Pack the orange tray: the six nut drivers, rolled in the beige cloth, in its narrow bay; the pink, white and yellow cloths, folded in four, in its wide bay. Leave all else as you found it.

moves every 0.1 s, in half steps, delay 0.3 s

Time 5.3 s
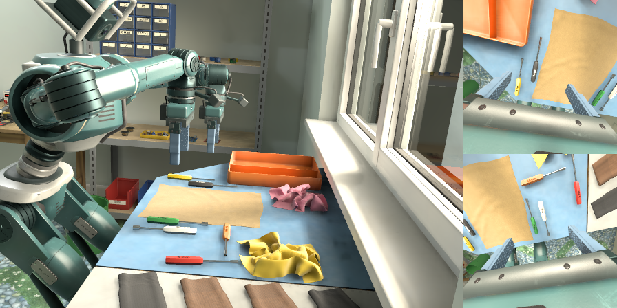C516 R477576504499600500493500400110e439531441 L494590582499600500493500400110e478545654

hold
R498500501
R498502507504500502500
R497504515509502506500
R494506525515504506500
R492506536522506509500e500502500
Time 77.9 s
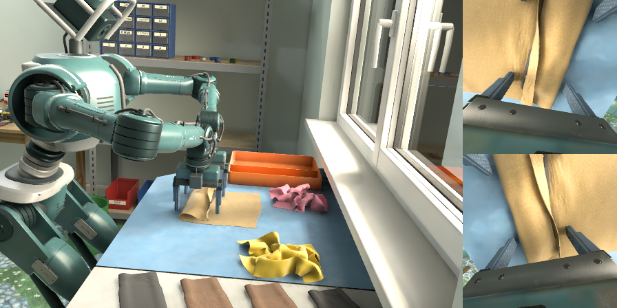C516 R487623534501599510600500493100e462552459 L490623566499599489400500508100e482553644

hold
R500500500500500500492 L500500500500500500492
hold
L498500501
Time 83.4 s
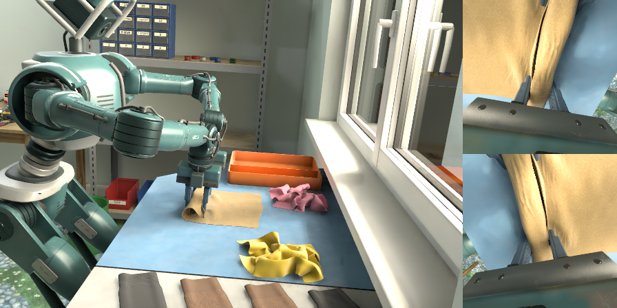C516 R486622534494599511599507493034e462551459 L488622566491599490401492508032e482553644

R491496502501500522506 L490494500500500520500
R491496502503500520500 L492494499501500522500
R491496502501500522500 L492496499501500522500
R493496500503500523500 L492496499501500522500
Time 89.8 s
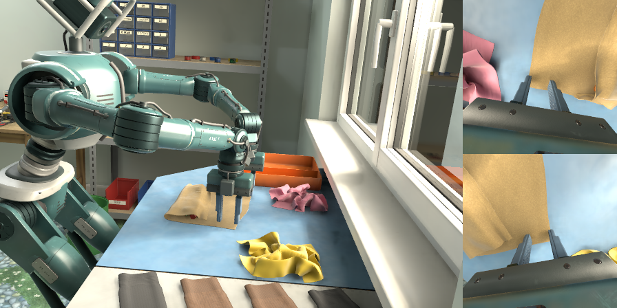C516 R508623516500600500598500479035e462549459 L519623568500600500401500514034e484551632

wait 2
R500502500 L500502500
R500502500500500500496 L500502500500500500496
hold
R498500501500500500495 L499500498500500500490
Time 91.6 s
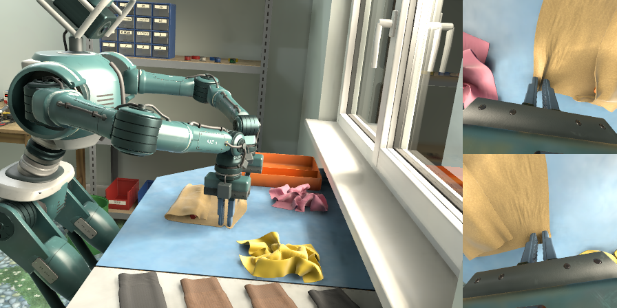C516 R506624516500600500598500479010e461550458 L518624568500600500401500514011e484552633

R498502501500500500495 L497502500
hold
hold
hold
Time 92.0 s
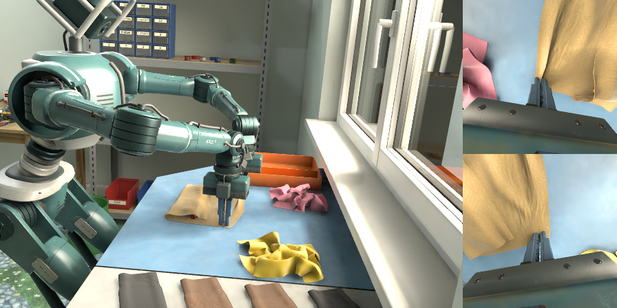C516 R506624516500600500598500479005e461550458 L517624568500600500401500514002e484552633

hold
R497494500 L498494501
R497488500500500497500 L496486501500500497500e501484502
R497484500 L496480501
R496482501499500496500 L493478500500500497500
R496482501 L493478500500500497500
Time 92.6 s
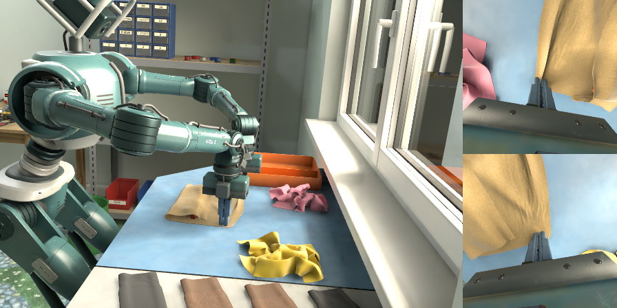C516 R505624516500600500598500479001e461550458 L517624568500600500401500515002e484552634

R493480500500500497500 L491474502499500496500
R488478501499500496500 L487470502499500496500
R486474501499500496500 L482468503501500494500
R482472503499500496500 L478464504501500494500
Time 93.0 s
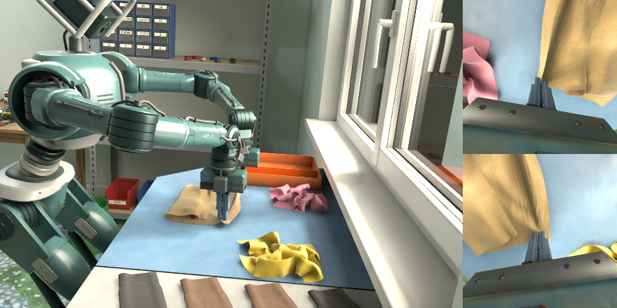C516 R504620516503600500598497479001e460548457 L515619568502600500401502515002e484549635

R479472506501500494500 L474462505501500494500
R478472504500500493500e489480488 L471462505501500494500
R475474504498500494500e489478488 L471464505499500496500
R474476505498500494500 L469470506498500494500e492476516
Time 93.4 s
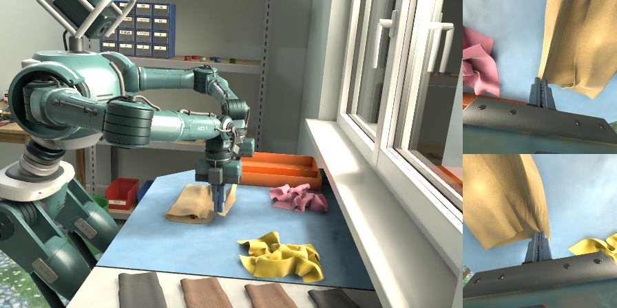C516 R502615516506600500598494479001e458545454 L512613569506600500401506515002e483544639

R471478505499500496500 L466474505500500493500
R468480504501500494500 L464474505501500494500
R468482504501500494500 L461478505501500494500
R469482506499500496500 L461480505501500494500
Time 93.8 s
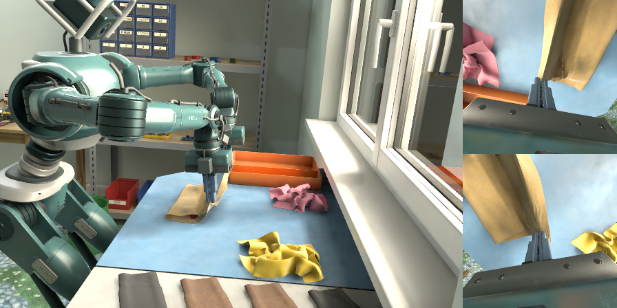C516 R496608518511599499597489478001e456541452 L505604570511599499402511515002e482540643

R469484506498498494500 L464482505499500496500
R468488504498500494500 L466486505498500494500
R470490503501500494500 L468492504500500493500
R472492503501500494500 L468494504501500494500
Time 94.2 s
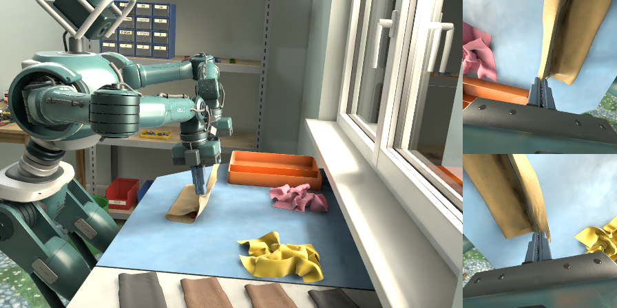C516 R489604519516599499596485478001e453540450 L496599571516599499402516515002e480536646

R474494505499500496500 L468494504501498494500
R474494505499500496500 L469494506501498494500
R472496503498500494500 L471498505499500496500e496484501
R477500503500500493500 L472504503498500494500e497490500
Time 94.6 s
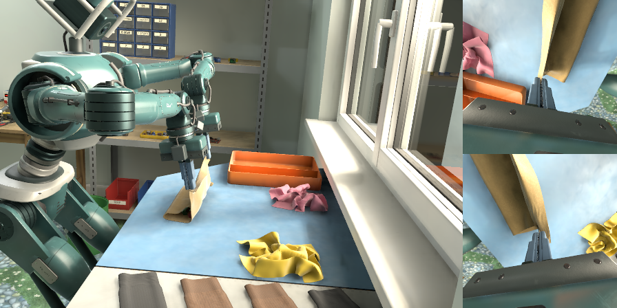C516 R482602520521598499596480479001e452539448 L489597572520598498403520515002e479534647

R480506503500500493500 L474508502500500493500
R480512503501500494500 L475512504500500493500
R480514503498500494500 L475516504500500493500
R481516502498500494500 L475520504500500493500
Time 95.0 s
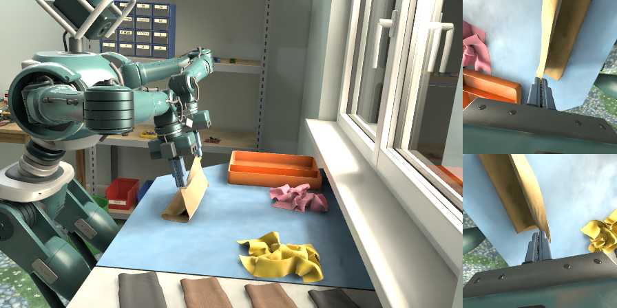C516 R477601521525597498594475479001e451538448 L483596573525597498404525514002e479532648

R484516502500500493500 L477522503501500494500
L478522501501500494500
R497502500 L481520502500500493500
R500500500 L490512503
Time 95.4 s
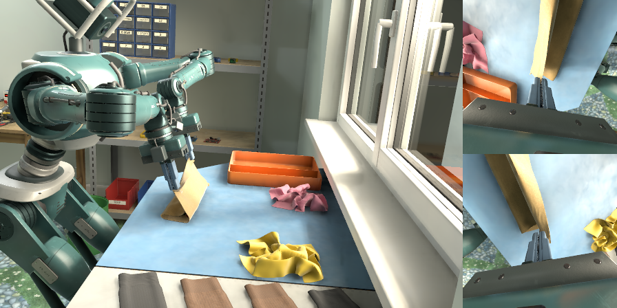C516 R472603522530595497593470479001e452539449 L477600574530595498406530514002e479533646

hold
L498500501
hold
R502500499 L503498500
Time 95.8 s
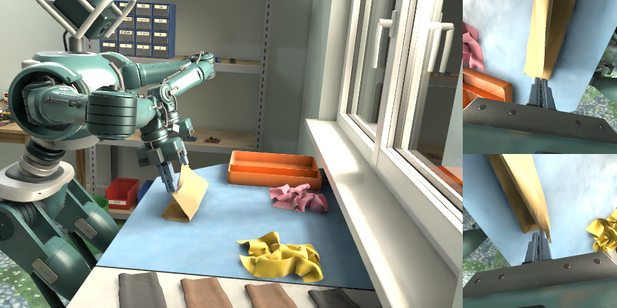C516 R471605522532595497592468479001e452540449 L473603575534594497407534514002e481535644

R514498499501500504500 L519492498501500504500
R528496497502500509500e496490501 L535486496500500510500
R533496497500500510500 L542484496500500513500
R533498497500500510500 L542484496501500512500
R535498496502498509500 L542488496501500512500
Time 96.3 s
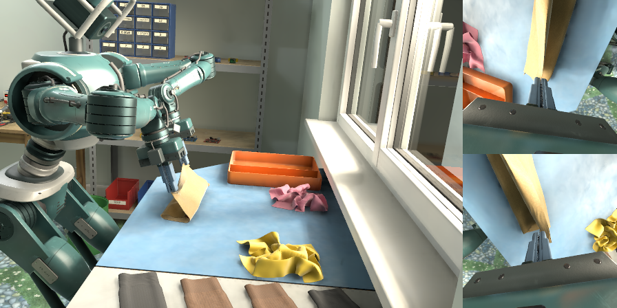C516 R472605522531595498593469479001e452540449 L474603575533594498407534514002e480534645

R534500495502498509500 L542494496500500510500
R534502495500500510500 L542502496500500510500
R535504496500500510500 L544508494500500510500
R535508496500500507500 L545512496502500509500
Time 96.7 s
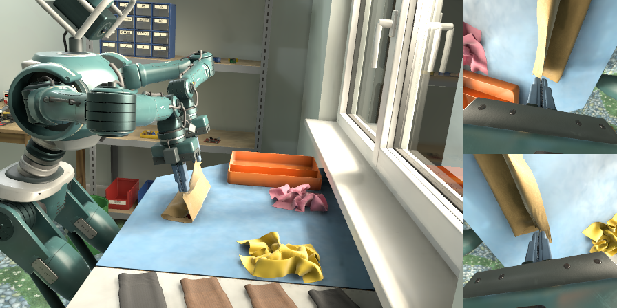C516 R480604521523597498595477479001e452539449 L484600574523597498404523514002e479534648

R535512496500500507500 L545514496502500509500e506506488
R534514495500500510500 L545518496502500509500
R536514495500500510500 L546520495500500507500
R536516495500500507500 L544520494499500508500
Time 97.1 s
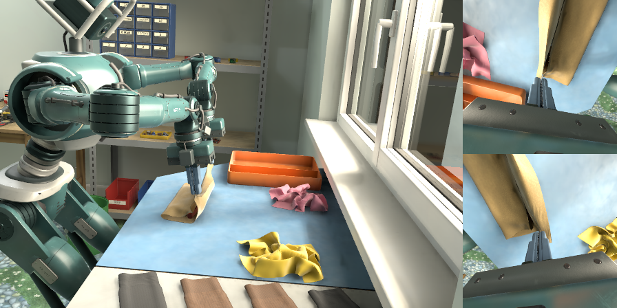C516 R488605520516599499596484479001e454540450 L494601572516599499402516514002e480537647

R535518496500500507500 L542520496499500508500
R535522496500500507500 L542528496500500507500
R536526495500500507500 L542534496500500507500
R536530495500500507500 L540538497500500507500
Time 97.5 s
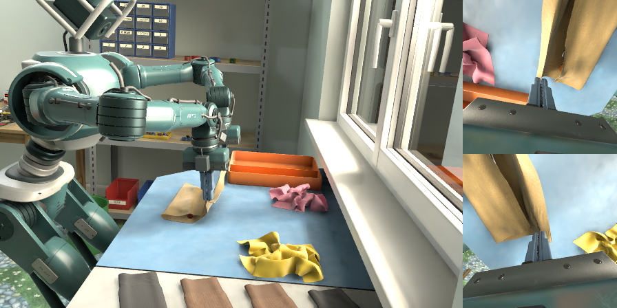C516 R496608519509600499597491479001e456542453 L504605571509600499401509514002e481540643

R535532496501500504500e515508519 L539540498501500504500
R535532496501500504500 L538538497501500504500e506520475
R536524495501500504500e516516518 L536532498501500504500e508510474
R535518496e513516517 L535520496
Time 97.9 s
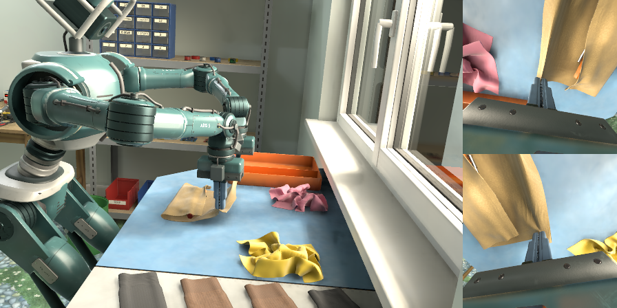C516 R503614518503600500598497479001e460545457 L513612570503600500401503514002e483545638

R533516497 L532516499
R535508496 L530510500
R533506497 L529510498
R532508496 L530510497
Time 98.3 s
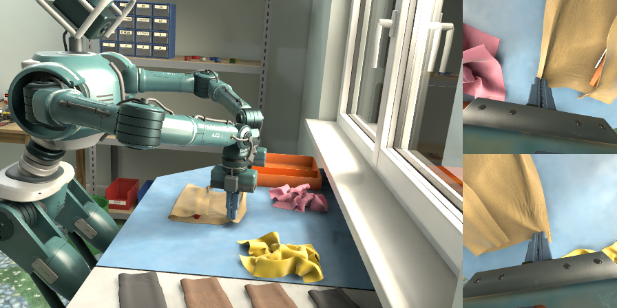C516 R511620517500600500598500479001e463548461 L521620569500600500401500514002e485549633

R532508496 L529508498
R533504497 L526506498
R529502498 L523504500500500500500
R517502499 L514502499
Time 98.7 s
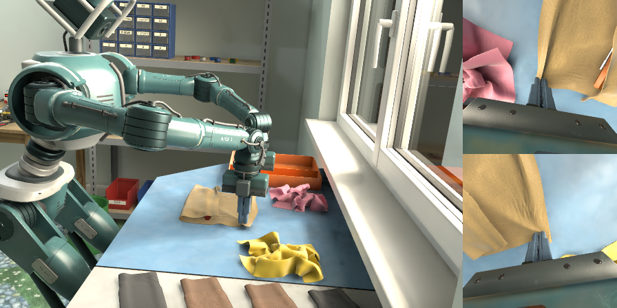C516 R518622516500600500598500479001e466549465 L528622569500600500401500514002e485551628

L506500501
hold
hold
R502500499500500500515 L500500500500500500514
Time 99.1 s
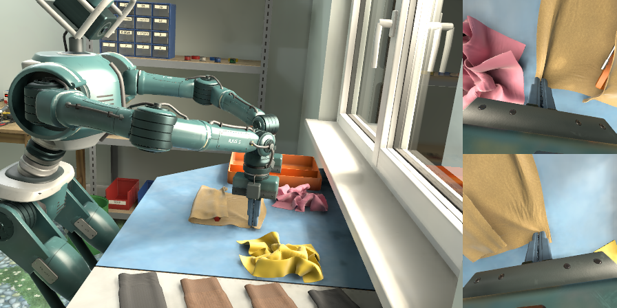C516 R524623516500600500598500479001e468551468 L532623569500600500401500514002e485553625

hold
hold
R498500501
hold
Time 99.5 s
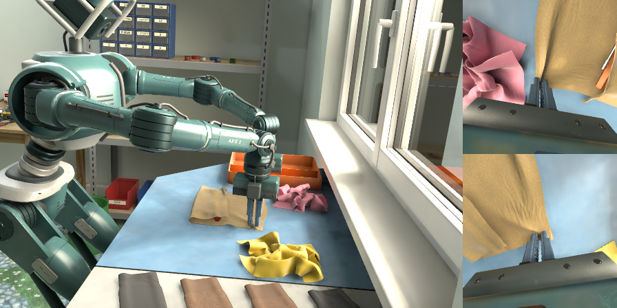C516 R524623515500600500598500479012e468551468 L532623569500600500401500514009e485553625

hold
hold
R499486498 L499486498
R497472500500500500504 L497472500500500500504
R496468501 L496468501
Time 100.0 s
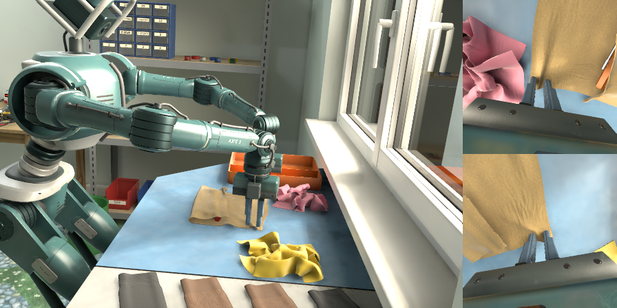C516 R524623516500600500598500479016e468551468 L532623569500600500401500514016e485553625

R496470501500500500505 L496470501500500500505
R496476501 L496476501
R493480500500500500510 L493480500500500500511
R485486507e494484492 L482486496498500501500
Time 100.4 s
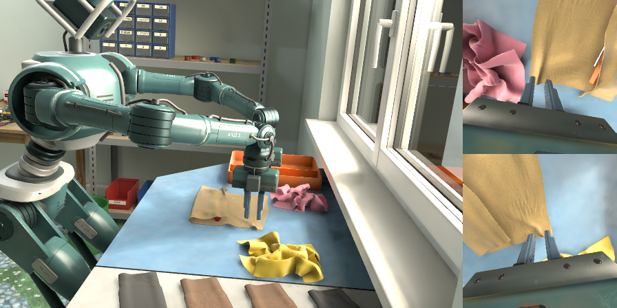C516 R524617516500600500598500479024e467549467 L532617569500600500401500514023e485550626

R474490512503496500516e499488496 L470490493496498501517e499488518
R465494519506494501500 L459494489496498501500e495490526
R460494523507494500523 L451494485493498500522e497494525
R455494527509494498500 L444494482491496502500e495496529
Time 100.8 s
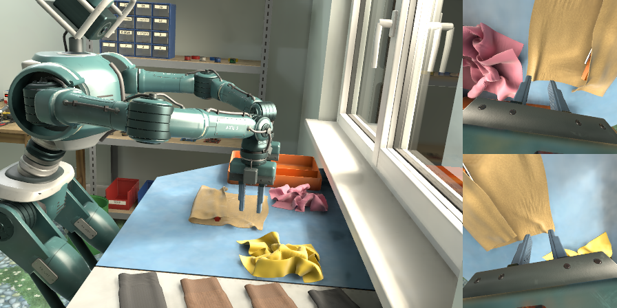C516 R521614517500600500598500479038e467546466 L529613568500600499401500514039e485548628

R450496530509492498525 L438494482491496502524e495498526
R447496530510492500500 L437496480491496502500e494494525
R447496530510492500522 L437496480491496502522e494498525
R453496528507492500500 L439496483491496502500e497502515
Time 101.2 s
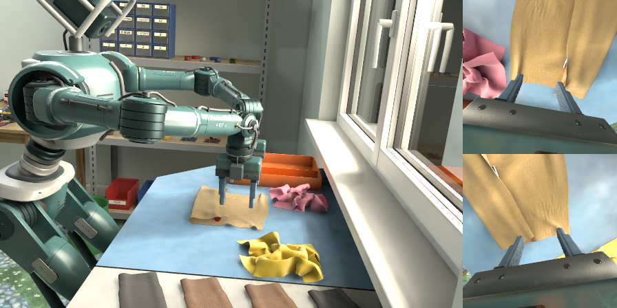C516 R512612522501600506599500484070e464545462 L517612565500600494401500512069e484546634

R457496526507492500513 L446498486493498500513
R463500521507494500500 L455500487494498502500
R471500515 L464500489496498501500
R482506509503498500500 L479506496
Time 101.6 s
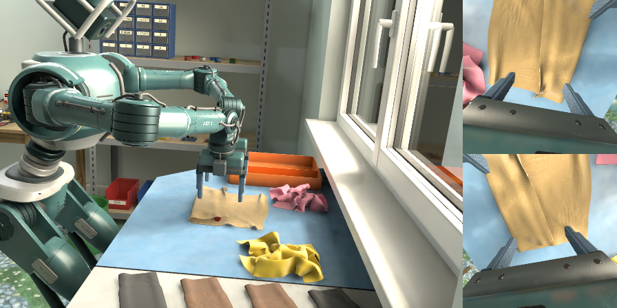C516 R501611529501599513600500490100e461545458 L503611561499599487400500509100e483546639

R490512503 L489512498
R494518499 L494518499
R494524499 L496524501
R496528501 L496528501
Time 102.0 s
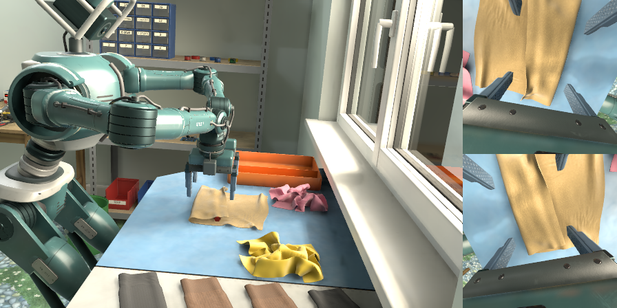C516 R495612532501599516600500493104e460546457 L497612560499599484400501508104e483546640

R497530500500500500503 L496532501500500500503
R497532500 L497534500
R498532501 L500532500
R500520500 L500520500
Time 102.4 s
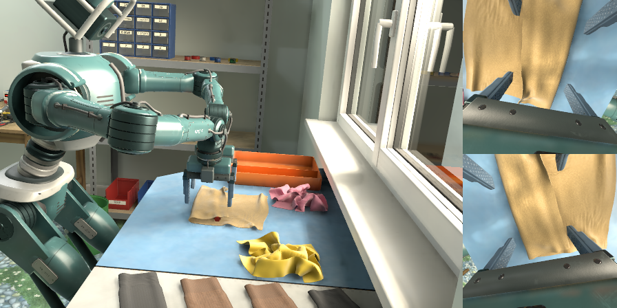C516 R494617532501599516600500493104e460549456 L496617560499599485400500508104e483549640

hold
hold
hold
hold
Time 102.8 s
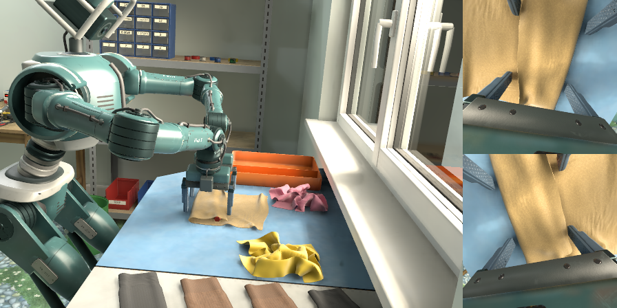C516 R494623532501599516600500493107e460552457 L495623560499599485400500508107e483553640

hold
R497500500500500500495 L497500500500500500495
R496500501 L496500501
R496500501500500500495 L496500501
R496500501 L496500501500500500495
R494500499500500500495 L496500501
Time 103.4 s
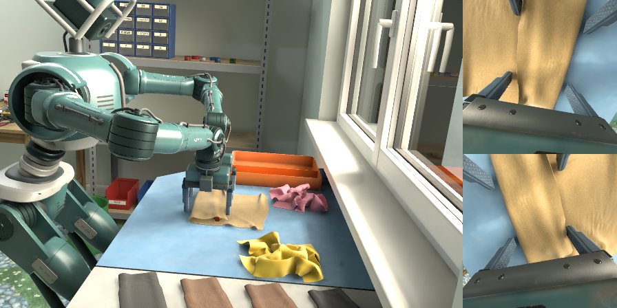C516 R493622532501599516600500493102e460552457 L495623559499599485400500508107e483552640

R494500499 L496500501500500500495
R496500501500500500495 L496500501
R496500501e502490503 L494500499500500500495
R494500502500500500495e501494502 L494500499
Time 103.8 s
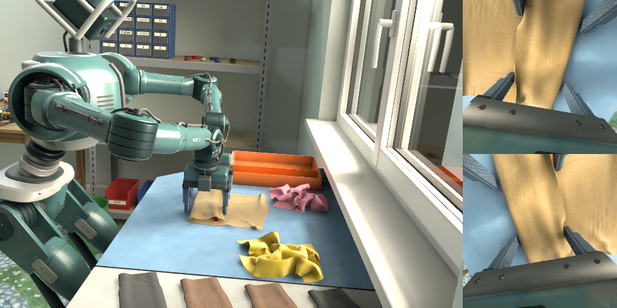C516 R492622532501599516600500493092e460552456 L494623560499599485400500508093e483552640

R494500502 L494500499500500500495
R494502499500500500495 L496500501
R496500501 L496500501500500500495
R496500501498500501495 L496500501
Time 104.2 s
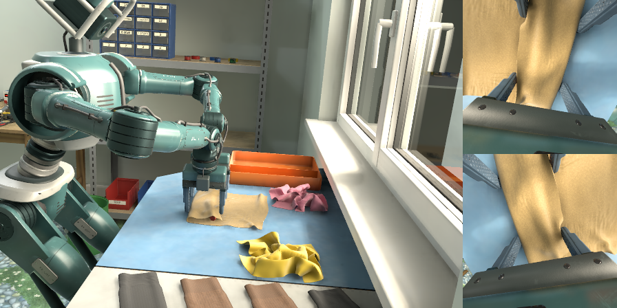C516 R491622532501599516600500493082e460551456 L493623560499599484400501508083e483552640

R496500501 L494500499501500502495
R494500499500500500495 L494500499
R494500499 L494502499498500501495
R496500501500500500495 L494502502e500492503
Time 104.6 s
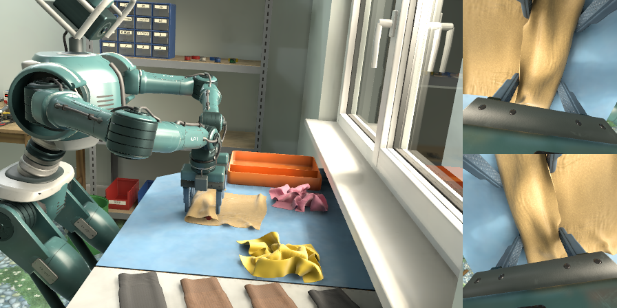C516 R490622532501599515600500493072e460551456 L492623560499599484400501508077e483552641

R496502501 L494502502500500500495e500494500
R496500501500500500495 L496500501
R496500501 L494502499500500500495
R497502500500500500495
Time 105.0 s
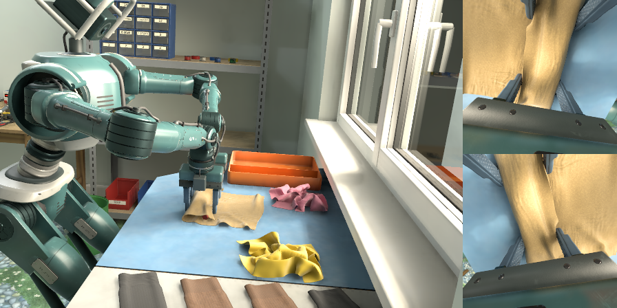C516 R489622532501599515600500493062e459551456 L491622560499599484400500508063e483552641

L498502501501500502495
R500500500501500502495 L500502500
R500500500 L500502500500500500495
R500500500500500500495
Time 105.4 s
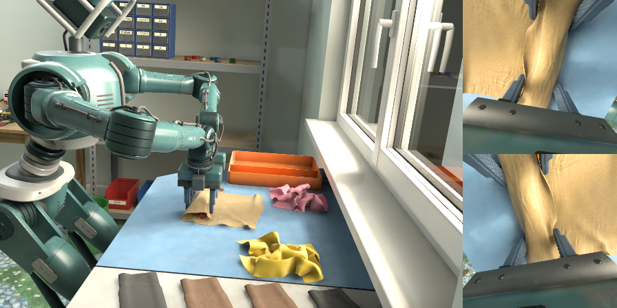C516 R488622532501599515600500493053e459551456 L490622560499599484400501508057e483552641

L500502500500500500495
R500500500500500500497
L500500500501500502497
hold
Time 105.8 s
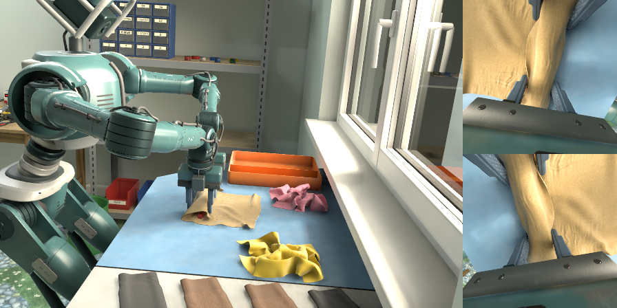C516 R488622532501599516600500493043e459551456 L490623560499599484400501508044e483552641

hold
hold
R498502501500500500507 L500502500500500500509
R497502500500500500510 L497502500500500500512
